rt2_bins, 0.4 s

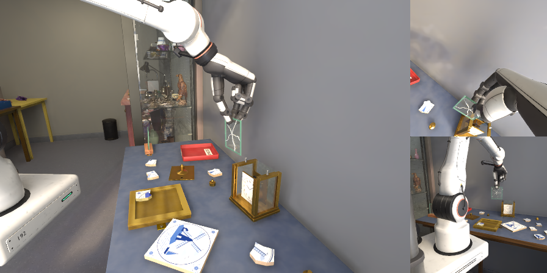R 688 208 260, 9 4 -100, 89 44 10, 0, tips 21 55 176, 33 75 178, 9 75 177, -14 60 80, -31 60 73. Base. Camera 627 -439 398, -4 95 -30, 100 4 -1

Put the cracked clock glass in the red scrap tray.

0 107 197 127 133 119 119 255 128 128 128 128 128 128 128 128 128 128 128 128 128 128 128 128 128 128
